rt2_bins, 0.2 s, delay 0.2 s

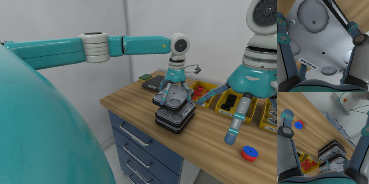R 430 -219 219, 0 0 -100, 0 100 0, 126, tips 0 -77 121, 97 0 108, 0 88 114, -99 0 106. L 564 18 129, 0 0 -100, 1 -100 0, 119, tips 0 67 124, 89 0 115, 0 -66 124, -90 0 114. Camera 109 -220 438, 61 61 -50, 68 -73 -6

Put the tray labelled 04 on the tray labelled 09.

0 128 128 128 128 128 128 0 128 128 128 128 128 128 128 128 128 128 128 128 128 124 122 128 128 128 43 128 128 128 128 128 128 128 128 128 128 128 128
